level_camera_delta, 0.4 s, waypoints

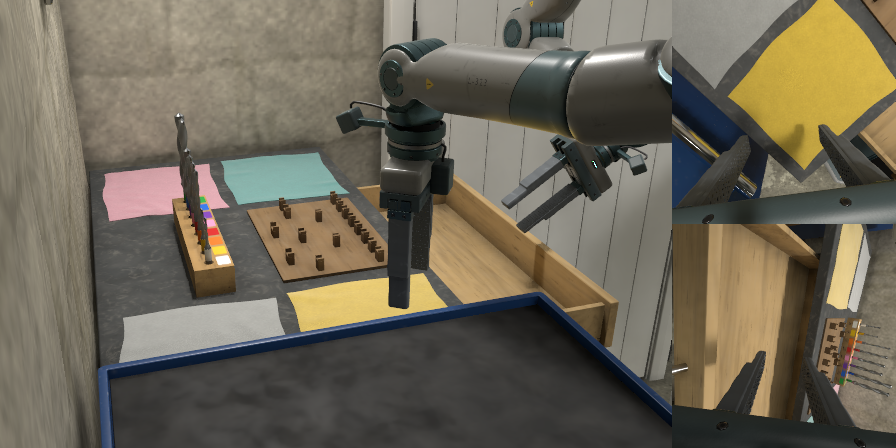R 315 540 1238, -79 56 -24, -54 -83 -16, 50. L 89 459 853, 0 100 0, 33 0 94, 93. Camera 1378, 0 41 91, 100 1 0

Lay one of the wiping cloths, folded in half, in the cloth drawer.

R406481433510500467503 L501521495500533500491
